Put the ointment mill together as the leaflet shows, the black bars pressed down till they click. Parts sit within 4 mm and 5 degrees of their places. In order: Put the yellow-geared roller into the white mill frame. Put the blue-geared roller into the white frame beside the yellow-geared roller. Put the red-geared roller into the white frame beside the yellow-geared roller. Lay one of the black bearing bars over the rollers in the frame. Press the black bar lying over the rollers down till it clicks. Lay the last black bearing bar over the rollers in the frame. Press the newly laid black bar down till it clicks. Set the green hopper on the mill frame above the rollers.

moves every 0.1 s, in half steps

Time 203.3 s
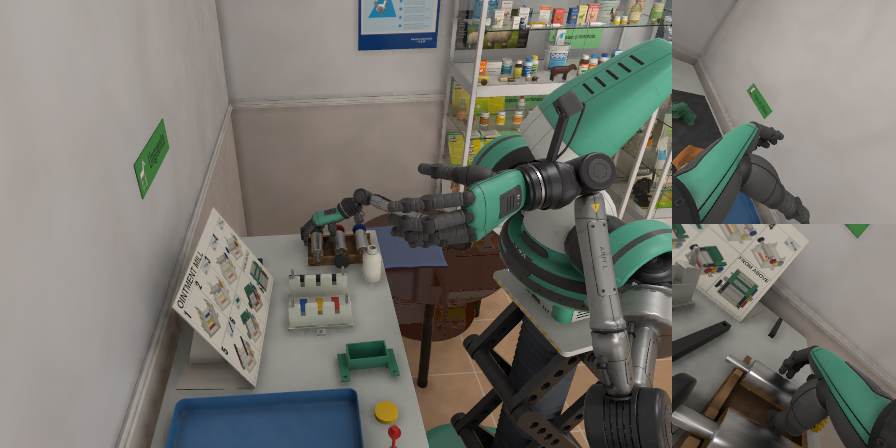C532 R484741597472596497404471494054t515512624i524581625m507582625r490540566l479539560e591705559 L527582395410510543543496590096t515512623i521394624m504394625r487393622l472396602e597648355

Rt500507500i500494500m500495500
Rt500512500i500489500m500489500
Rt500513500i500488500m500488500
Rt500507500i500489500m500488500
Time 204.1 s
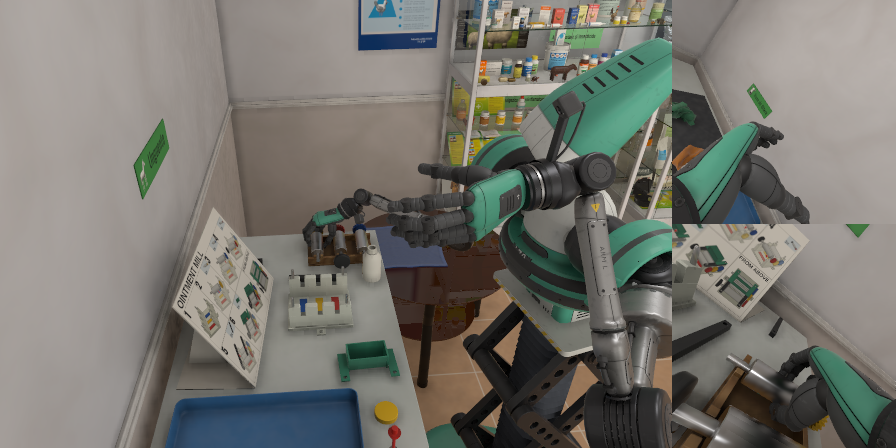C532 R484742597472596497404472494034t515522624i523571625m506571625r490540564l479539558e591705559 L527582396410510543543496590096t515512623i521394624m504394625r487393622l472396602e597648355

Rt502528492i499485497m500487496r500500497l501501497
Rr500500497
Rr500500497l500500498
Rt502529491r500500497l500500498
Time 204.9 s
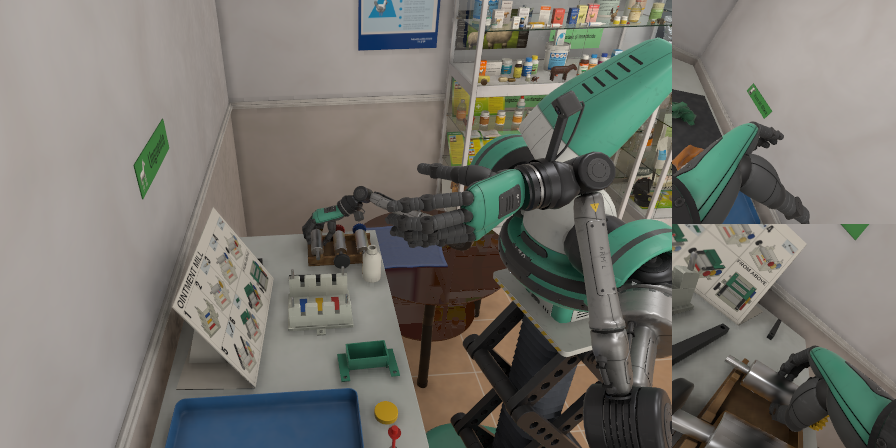C532 R484738597472596497404472494033t515522624i524570625m506570625r490541558l478541552e592705559 L527582396410510543543496590096t515512623i521394624m504394625r487393622l472396602e597648355

R501416494500498500500t503529491r500501499l500501498
R504420481496498498500
R502444462492500497500
R502472436487500493500r499501499e500512480
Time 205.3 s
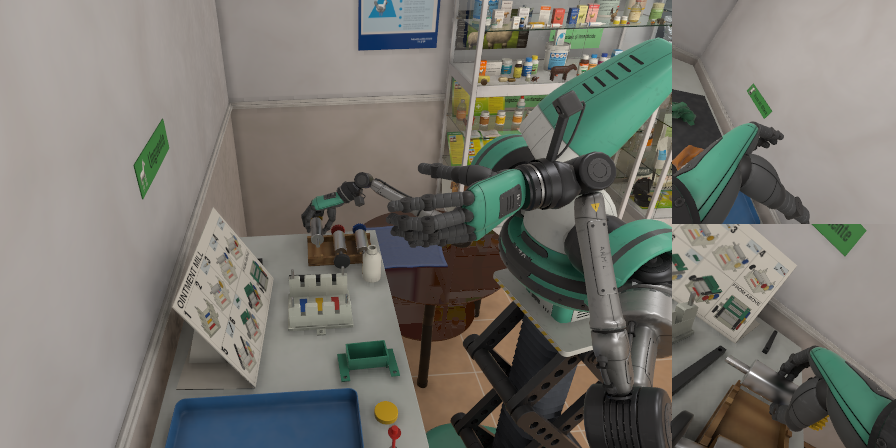C532 R484725593473596494404472494033t515522624i524570625m506570625r490542557l478542551e592704561 L527581396410510543543496590096t515512623i521394624m504394625r487393622l472396602e597648355

R503484411485500493500
R505486405485502495500
R503486413490502499500
R504488419494500503500
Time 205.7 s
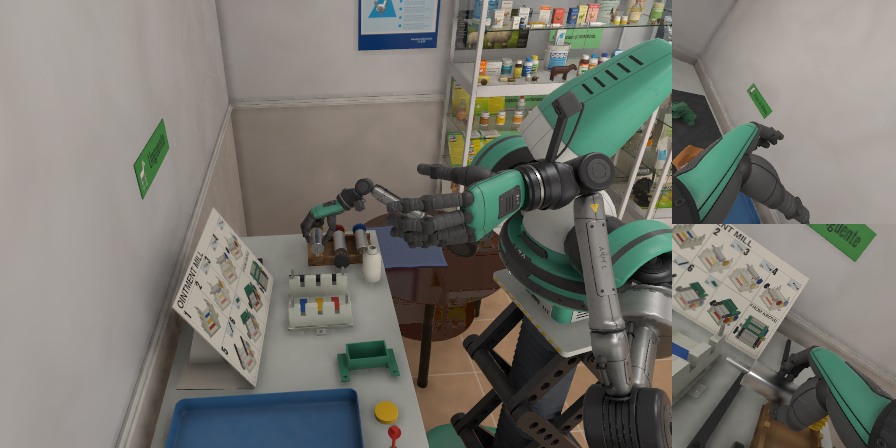C532 R485723575476596486403475498033t515522624i524570625m506570625r490542556l478542551e594708555 L527582395410510543543496590096t515512623i521394624m504394625r487393622l472396602e597648355

R506488417498500504500
R505488411501500508500
R505486405503502512500
R507488407504502516500e541512468
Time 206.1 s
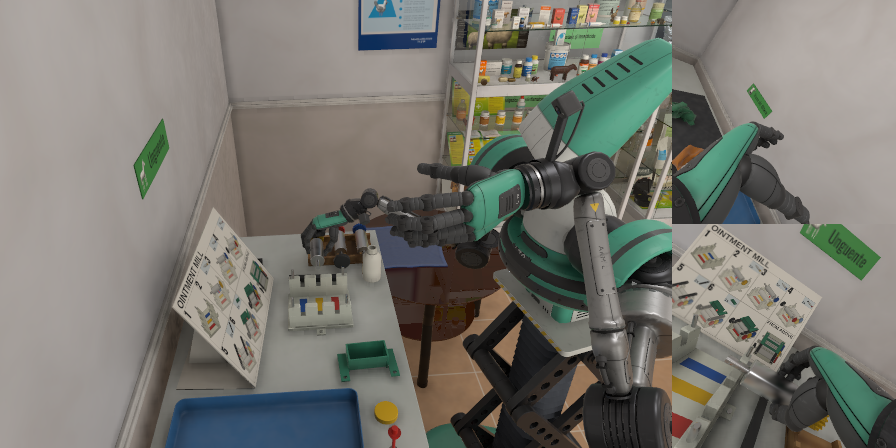C532 R486720555469594487405469498033t515522624i524570625m506570625r490542556l478542551e599712546 L527582396410510543543496590096t515512623i521394624m504394625r487393622l472396602e597648355

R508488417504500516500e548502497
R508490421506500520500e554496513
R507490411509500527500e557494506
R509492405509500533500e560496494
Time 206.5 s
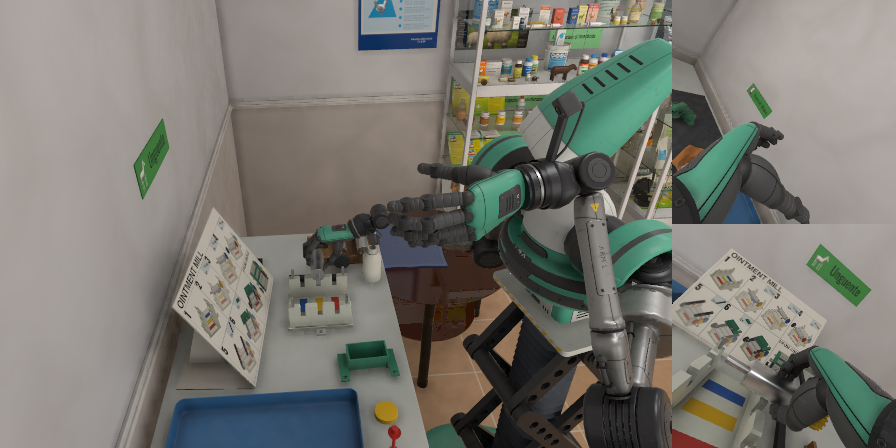C532 R487719538454589492411454497033t515522624i524570625m506570625r490542556l478542551e609711546 L527581396410510543543496590096t515512623i521394624m504394625r487393622l472396602e597648355

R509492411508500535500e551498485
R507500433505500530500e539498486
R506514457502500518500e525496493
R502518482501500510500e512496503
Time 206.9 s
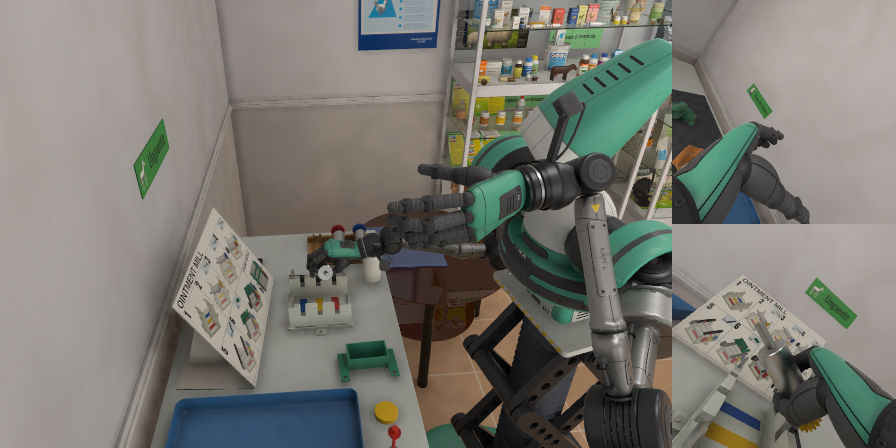C532 R488720525440579495421439495010t519537621i523559623m506564623r490543556l478542551e618711543 L527582395410510543543496590096t515512623i521394624m504394625r487393622l472396602e597648355

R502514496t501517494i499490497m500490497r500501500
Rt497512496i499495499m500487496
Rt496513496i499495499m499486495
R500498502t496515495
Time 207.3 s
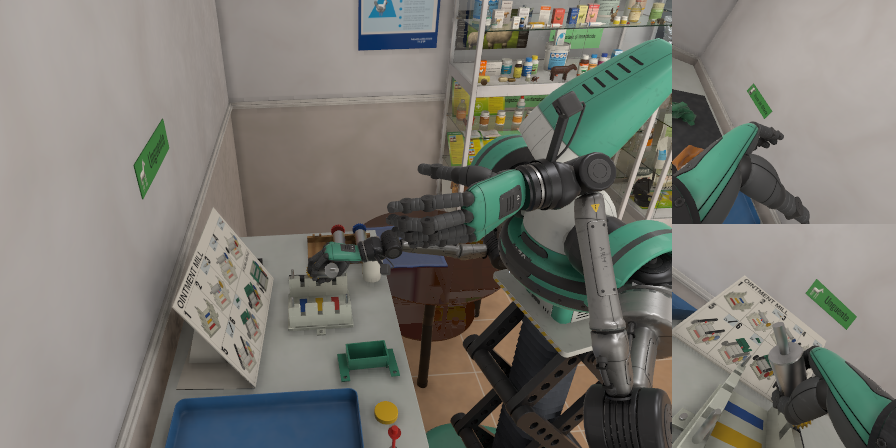C532 R488721525439579495421438495007t519537622i522555622m506562624r490544556l478542550e618711543 L527582395410510543543496590096t515512623i521394624m504394625r487393622l472396602e597648355

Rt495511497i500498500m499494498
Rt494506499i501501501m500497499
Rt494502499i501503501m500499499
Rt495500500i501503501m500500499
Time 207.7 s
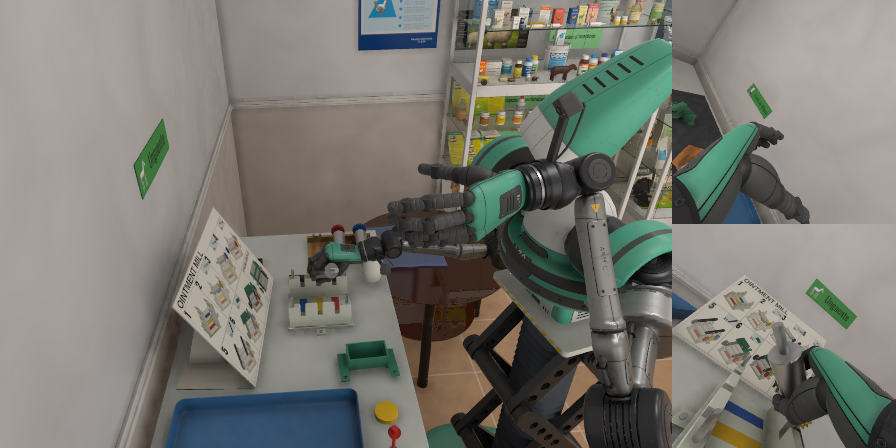C532 R488721525439579495421439495013t515533623i523558623m506563624r490544556l478542551e618711543 L527582395410510543543496590096t515512623i521394624m504394625r487393622l472396602e597648355

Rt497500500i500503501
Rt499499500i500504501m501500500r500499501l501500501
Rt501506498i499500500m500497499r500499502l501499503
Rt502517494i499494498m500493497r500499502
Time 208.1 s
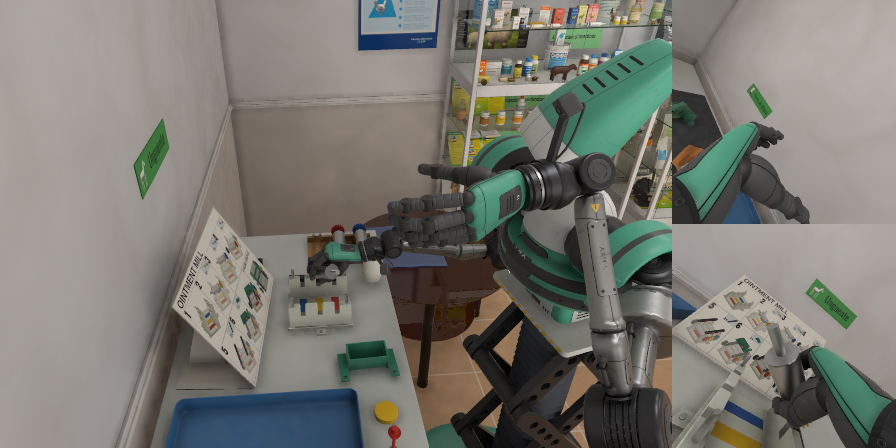C532 R488721525439579495421439495016t514531623i523560624m507563624r490543558l479541552e618711543 L527582395410510543543496590096t515512623i521394624m504394625r487393622l472396602e597648355

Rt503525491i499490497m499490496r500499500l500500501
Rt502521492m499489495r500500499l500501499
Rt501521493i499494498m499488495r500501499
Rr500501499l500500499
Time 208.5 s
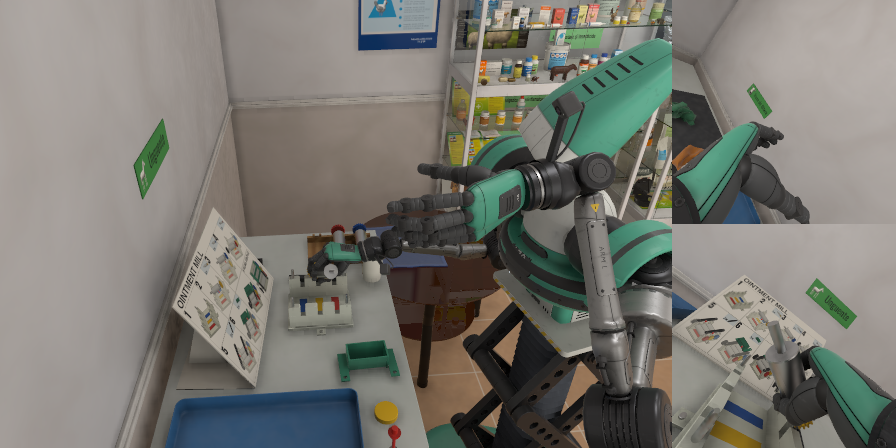C532 R488721525439579495421439495009t516535623i522556623m507561624r490543557l478542552e618711543 L527582396410510543543496590096t515512623i521394624m504394625r487393622l472396602e597648355

R502492500l500500499
R502482500e495496513
R502472500e494494521
R502470500e492494523
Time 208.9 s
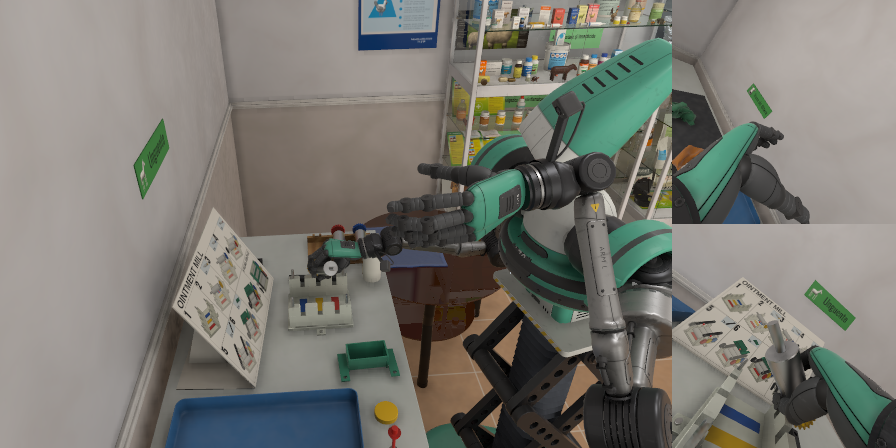C532 R488719525439579495421438495008t516535623i522556623m507561624r490544556l478542551e618710545 L527582395410510543543496590096t515512623i521394624m504394625r487393622l472396602e597648355

R502472500e492496517
R500474500
R500478500
Rt499520492
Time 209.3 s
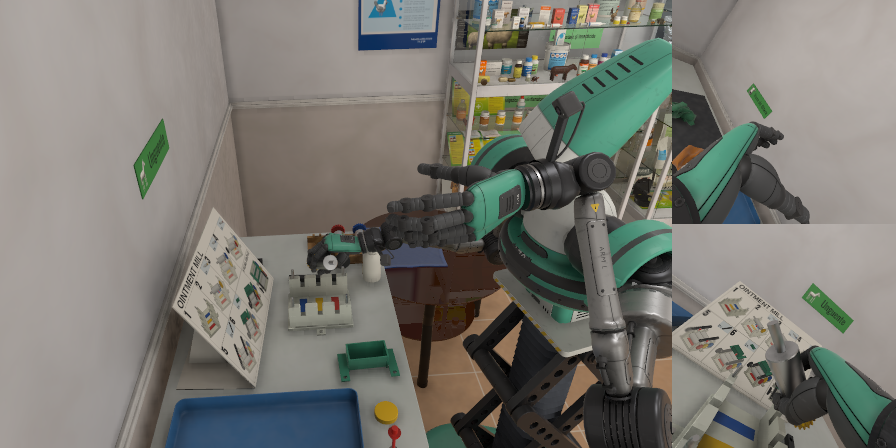C532 R488714525439579495421439495008t516535623i522556623m507561624r490544556l478542551e616710548 L527582395410510543543496590096t515512623i521394624m504394625r487393622l472396602e597648355

hold
R502498500
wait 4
R495486511502500496500
R486480523503500494500t498520493i500494498m499490496
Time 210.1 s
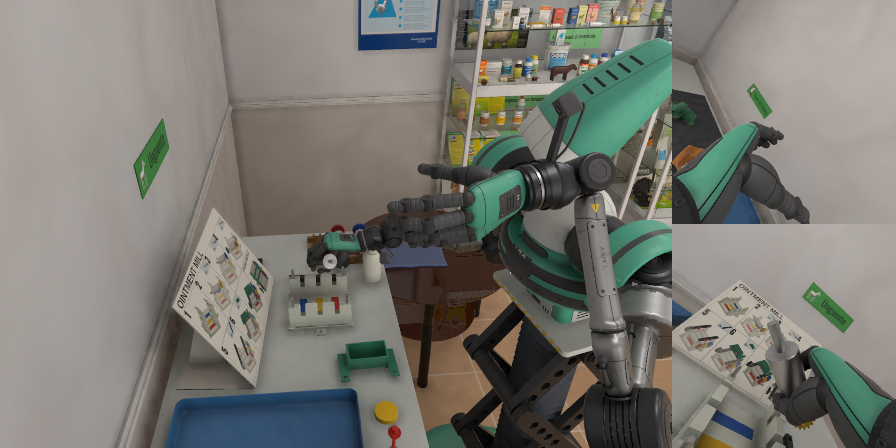C532 R487713527440580495420440495008t516535623i522556623m507560624r490544556l478542551e616710548 L527582395410510543543496590096t515512623i521394624m504394625r487393622l472396602e597648355

R471496549507500489500
R459524570511502485500
R450536587512504481500
R449540590512504481500
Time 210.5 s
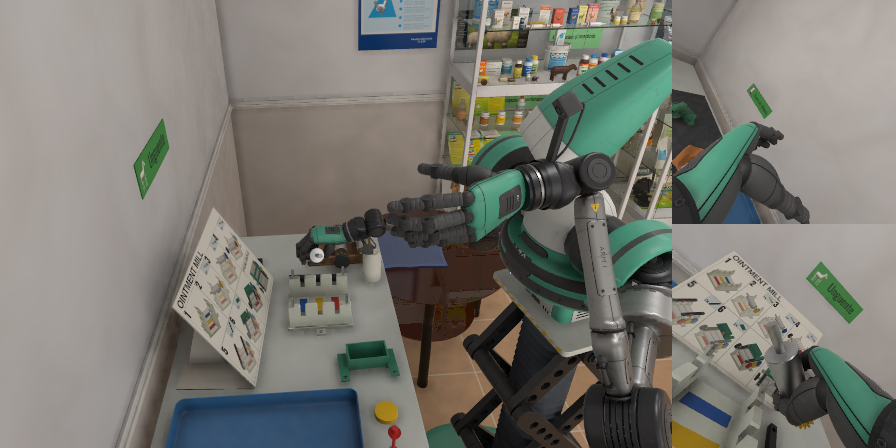C532 R480717539447585501415448492008t515534623i523555622m507560624r490544556l478542551e606706559 L527582396410510543543496590096t515512623i521394624m504394625r487393622l472396602e597648355

R450536583512502481500
R455532575512502483500
R462526564511502487500
R468526560509502487500
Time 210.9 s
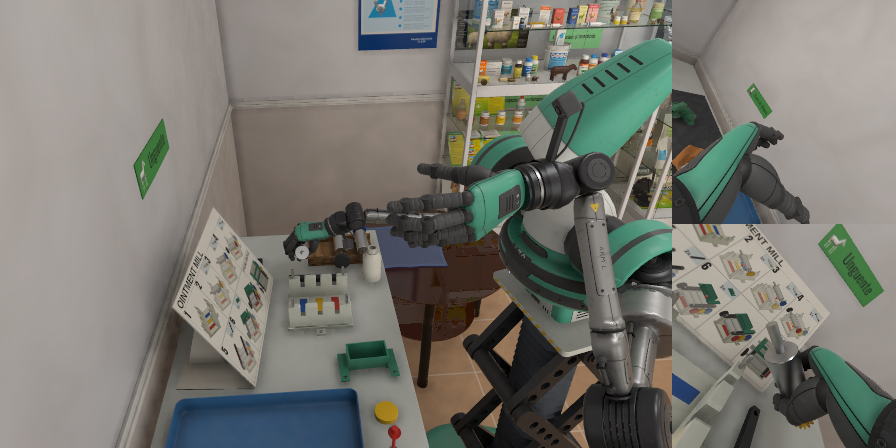C532 R470726556459591510409460490008t515534623i523555622m507560624r490544556l478542551e595700567 L527582396410510543543496590096t515512623i521394624m504394625r487393622l472396602e597648355

R462528566511502485500
R454534579512502483500
R446540586512502481500
R446540588512504481500
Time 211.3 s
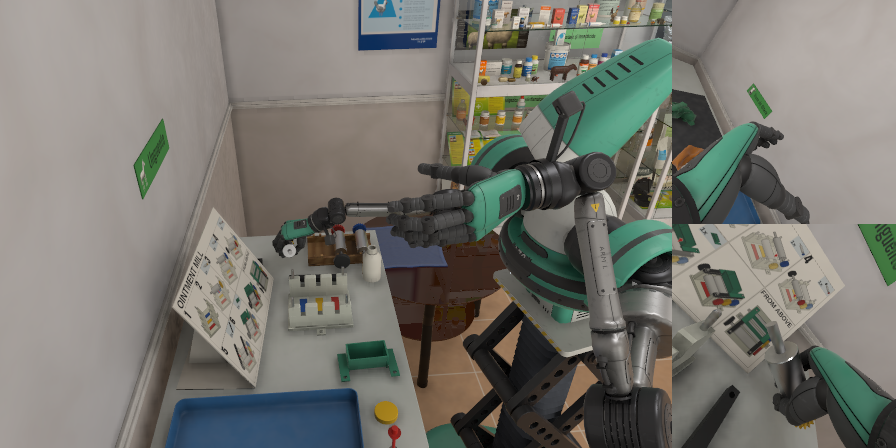C532 R460734573471594518405473488008t515534623i523555622m507560624r490544556l478542551e583694572 L527582396410510543543496590096t515512623i521394624m504394625r487393622l472396602e597648355

R455536577511504485500
R466532560509502489500
R479530534505500493500
R491526513504500498500
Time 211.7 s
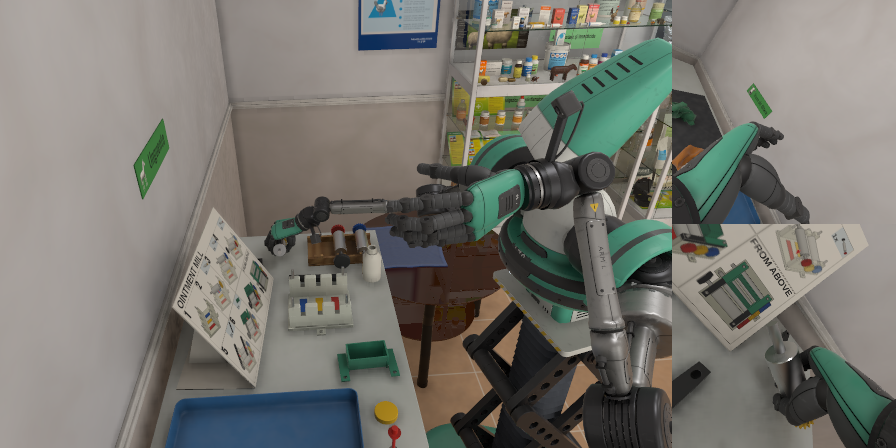C532 R454740584478595523403480488008t515534623i523555622m507560624r490544556l478542551e571688571 L527582396410510543543496590096t515512623i521394624m504394625r487393622l472396602e597648355

R500526500
R502520498
R502510498
hold
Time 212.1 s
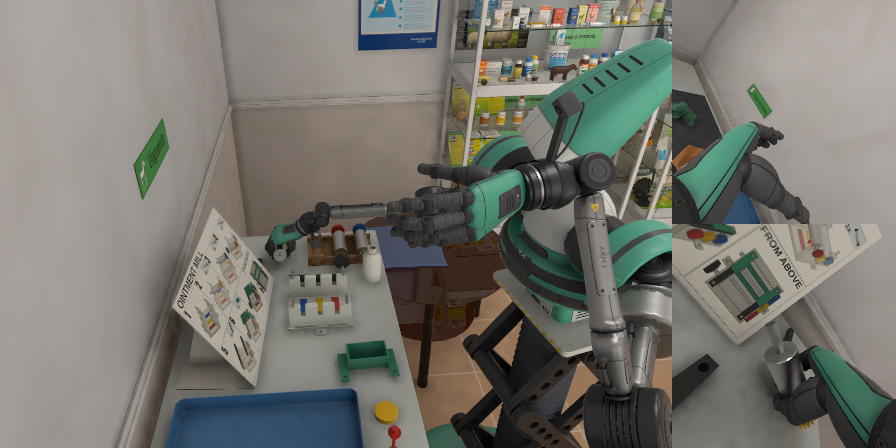C532 R454745584478595524403481488008t515534623i523555622m507560624r490544556l478542551e570689569 L527582396410510543543496590096t515512623i521394624m504394625r487393622l472396602e597648355

hold
R500498500
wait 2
R500500500t499515495i499496499m499492496
Rt499505499i500499500m500497499
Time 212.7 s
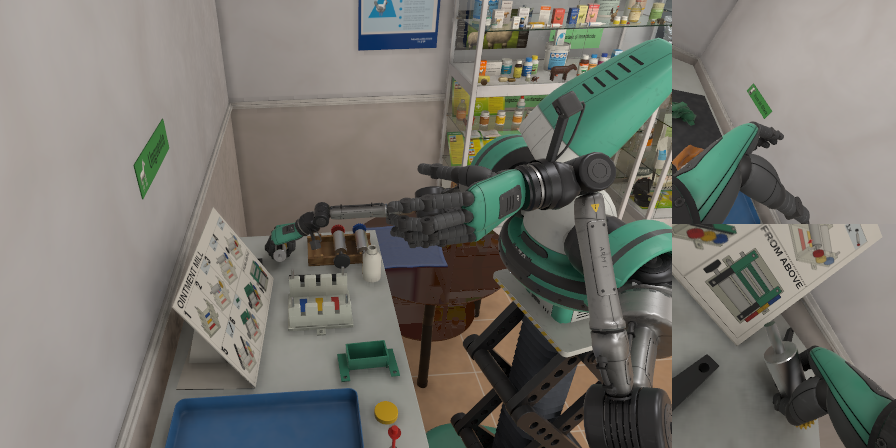C532 R454745584478595524403480488008t515534623i523555623m506560624r490544556l478542551e570689569 L527582395410510543543496590096t515512623i521394624m504394625r487393622l472396602e597648355

Rt500499500i500501500m500501500
Rt500499500
Rt500499500i500502500m500502500
Rt500499500i500502500m500502500r500501500
